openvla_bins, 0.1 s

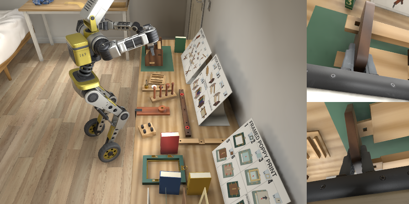R -3 -388 1910, 20 75 64, -1 -65 76, 14. L 1 -512 2085, 71 55 44, 1 61 -79, 14. Base. Camera 1068, 0 -76 -65

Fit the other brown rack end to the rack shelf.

128 127 129 128 128 128 0 128 128 128 128 128 128 0 128 128 128
